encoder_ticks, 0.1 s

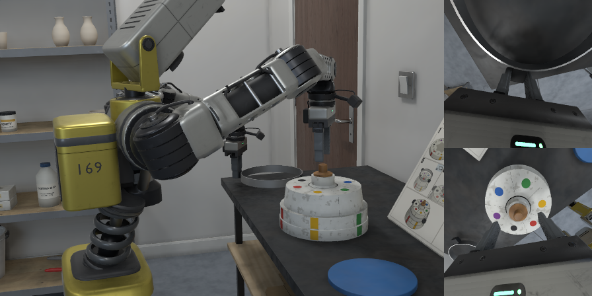R joints 113 -10 -114 49 -55 86 -87, 512 62 193, 0 -1 -100, -66 -75 0, 80. L joints 98 64 -120 57 105 -73 -50, 466 555 34, 0 1 -100, -63 -78 -1, 27. Torso joints 424. Base. Camera -132 -1025 464, 32 93 -20, 94 -33 -4
3331,1938,747,2603,1422,3022,1061,80,3167,2777,684,2693,3246,1214,1483,27,424,0,0,2048

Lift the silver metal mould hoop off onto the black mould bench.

3322,1939,743,2610,1416,3011,1065,80,3162,2778,687,2691,3249,1218,1480,14,424,0,0,2048
